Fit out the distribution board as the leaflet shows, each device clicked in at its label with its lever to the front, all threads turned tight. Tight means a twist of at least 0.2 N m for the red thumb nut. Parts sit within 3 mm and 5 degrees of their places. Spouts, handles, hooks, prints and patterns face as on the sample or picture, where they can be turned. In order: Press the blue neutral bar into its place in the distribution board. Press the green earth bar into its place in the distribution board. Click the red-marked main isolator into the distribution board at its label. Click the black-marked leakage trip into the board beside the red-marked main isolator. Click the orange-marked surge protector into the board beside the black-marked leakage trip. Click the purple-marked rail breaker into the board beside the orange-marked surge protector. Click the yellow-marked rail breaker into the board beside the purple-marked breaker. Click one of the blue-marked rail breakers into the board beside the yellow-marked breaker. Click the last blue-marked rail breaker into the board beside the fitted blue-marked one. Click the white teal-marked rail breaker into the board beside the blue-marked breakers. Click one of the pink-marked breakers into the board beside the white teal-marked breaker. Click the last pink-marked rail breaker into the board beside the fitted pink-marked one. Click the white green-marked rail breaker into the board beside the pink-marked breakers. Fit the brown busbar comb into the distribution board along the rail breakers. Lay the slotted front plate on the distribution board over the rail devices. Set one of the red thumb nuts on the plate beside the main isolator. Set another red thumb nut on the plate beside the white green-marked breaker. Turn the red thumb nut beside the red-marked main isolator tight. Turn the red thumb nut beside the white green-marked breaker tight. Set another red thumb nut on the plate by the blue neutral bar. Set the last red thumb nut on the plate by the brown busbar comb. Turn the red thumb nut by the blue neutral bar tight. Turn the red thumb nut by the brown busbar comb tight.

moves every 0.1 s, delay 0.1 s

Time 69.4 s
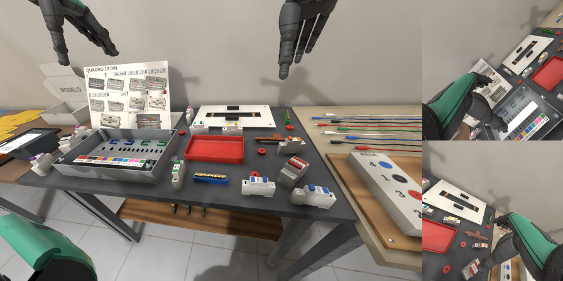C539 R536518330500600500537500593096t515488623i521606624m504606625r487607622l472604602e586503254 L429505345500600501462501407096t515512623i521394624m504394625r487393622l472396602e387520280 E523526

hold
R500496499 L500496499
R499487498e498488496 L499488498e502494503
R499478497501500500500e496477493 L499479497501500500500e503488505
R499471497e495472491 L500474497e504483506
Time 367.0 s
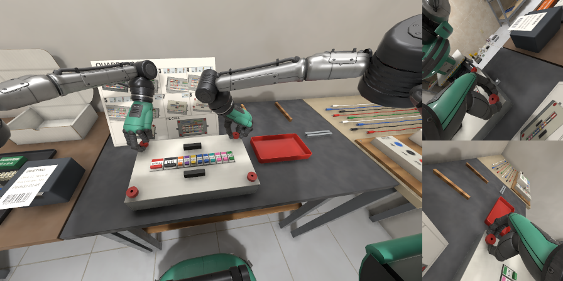C546 R524587342501600501598499521020t508530623i526563625m505566624r490543556l478542551e573515303 L445587331500600500514500599020t520470624i524437624m507434625r490457556l478458551e416528283 E491538

Rt502494500i500507499m500506500r500499501l500499501 Lt497506500i500493500m500494500r500501501l500501501
Rt504490500i499510499m501508500r500500503l500500503 Lt496509500i500491501m500494500r500501502
Rt505492501i498508500m501506501r500499505l500499503 Lt495509500i500493501r500502506l501502505
Rt504496501i498504501m501502501r500497505l501498506 Lt497504500r500501504l501501503
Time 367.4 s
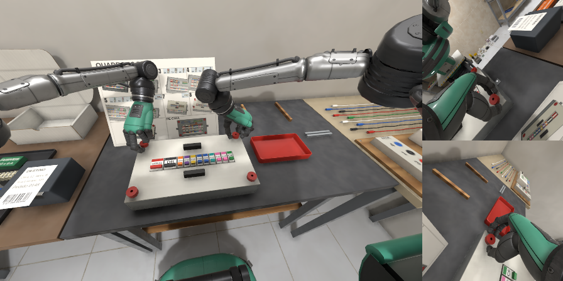C546 R524587342500600500598499521035t511523623i526572625m505573624r490543558l478541553e572515303 L445587331500600500514500599034t517478624i524429625m507428625r490458557l478459552e416528283 E491538

Rr500498505 Lt499501500i500499500r500503504l501501506
Ri499499500r500499504l500500503 Lr500502503
Rr500501503l500500502 L500499500m499500500r500501503l500501504
Rr500500502 Lr500500502l500500502
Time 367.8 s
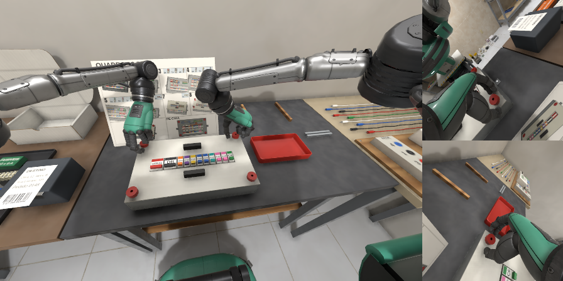C546 R524587342500600500598499521038t514520624i524574626m506574625r490540563l478539558e572515303 L445587331500600500514500599038t515480624i524427625m507427625r490461562l479461557e416528283 E491538

R500497500r500500502 L500497499l500500501
R502488500l501500501 L500490499r500499501e499492498
R504477499t501497500i500503500m500503500e503483494 L498482497t500503500i500496500m500497500r500499501e497485496
R509472499t501491500i500509500m500508500e504473490 L493472488t500508500i500491500m500491500r500499501e488476490
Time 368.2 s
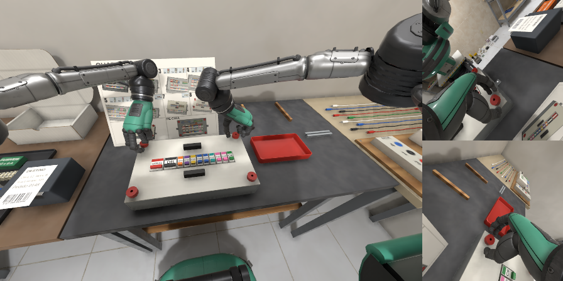C546 R524585342500600501598499521038t514520624i524573625m506573625r490541566l478539559e573514302 L445585330500600500514500599038t515480624i524427625m506427625r490461564l478461559e416526283 E491538

R513471499t500486500i500514500m500514500e508474488 L486466478t500514500i500486500m500486500r500500501e479469483
R514476499t500487500i500513500m500513500e511484490 L479464473t500513500i500487500m500487500r500500501e475467477
R515480500 L476465476e479467475
R522476500 L474469492e495467483
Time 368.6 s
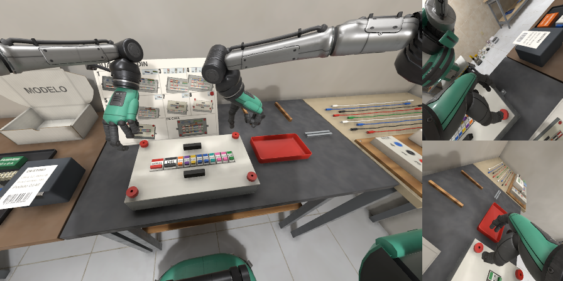C546 R530573342500600501598499521066t515507624i524587625m506587626r490541566l479539560e578504297 L438570322500600500515499599066t515494624i524412625m506413625r490460566l478461559e406511274 E491538

R529468501 L475473508e511468492
R527471501 L481480515e519476500
R519479500 L488487514e519484503
R509490499 L494495508e512493503
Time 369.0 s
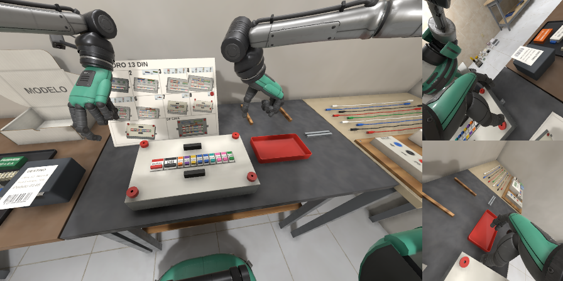C546 R539562342500600501598500521070t515505624i524589625m506589625r490541566l479539560e585501292 L430561323501600500514500599070t515496624i524411625m506411625r490460566l478461559e410502272 E491538

R502495500
L499500500
hold
hold
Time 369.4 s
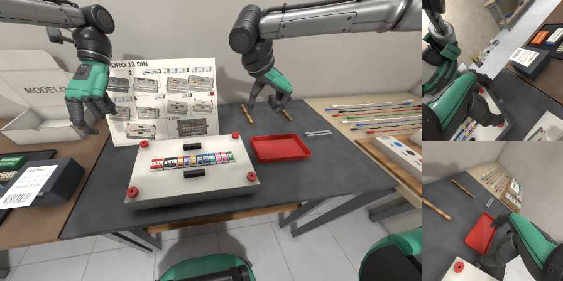C546 R542560342501600501598499521070t515505624i524589625m506589625r490541566l479539560e587500291 L428559325500600500514500599070t515496624i524411625m506411625r490460566l478461559e413500273 E491538

hold
hold
R500500500
hold
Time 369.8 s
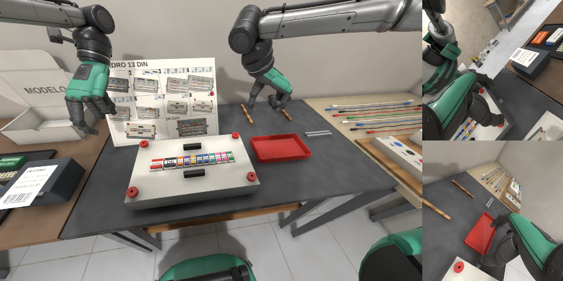C546 R542560342501600501598499521070t515505624i524589625m506589625r490541566l479539560e587500291 L428559325500600500514500599070t515496624i524411625m506411625r490460566l478461559e413500273 E491538

hold
hold
hold
hold
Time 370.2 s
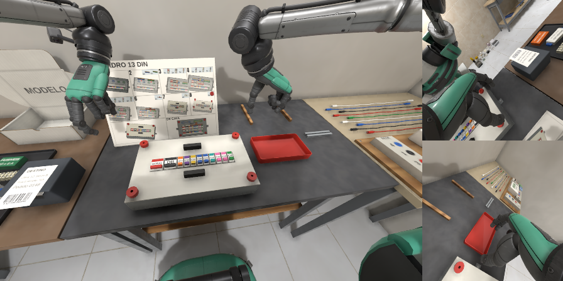C546 R542560342501600501598499521070t515505624i524589625m506589625r490541566l479539560e587500291 L428559325500600500514500599070t515496624i524411625m506411625r490460566l478461559e413500273 E491538

hold
hold
hold
hold
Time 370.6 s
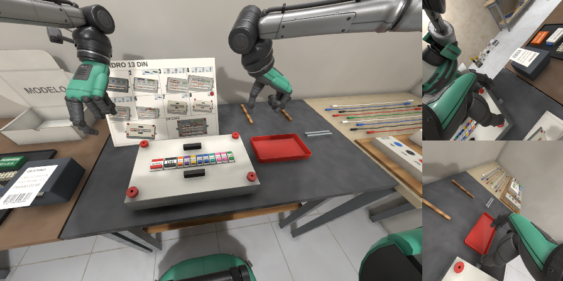C546 R542560342501600501598499521070t515505624i524589625m506589625r490541566l479539560e587500291 L428559325500600500514500599070t515496624i524411625m506411625r490460566l478461559e413500273 E491538

done
